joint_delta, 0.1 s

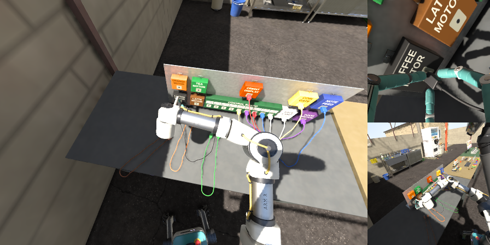R joints 139 18 -105 84 -123 82 89, 877 -72 83, 78 -31 -55, -52 19 -83, 25, tips 0 -11 198, 18 13 199, -19 14 199. Torso joints 84. Base. Camera 404 -15 749, 45 -8 -89, -18 -98 0

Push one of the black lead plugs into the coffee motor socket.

R503492471580420528596508t500492501i502499500m498499500 B500500500
